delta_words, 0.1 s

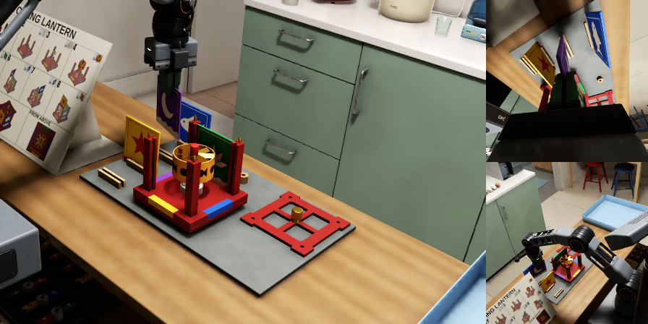R -110 472 1178, 0 100 1, 84 0 55, 3. Base. Camera 661, 5 47 88, 100 -10 0

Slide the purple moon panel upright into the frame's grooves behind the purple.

R right 2 up 26 near 5 cw 9 close 3 B500500500
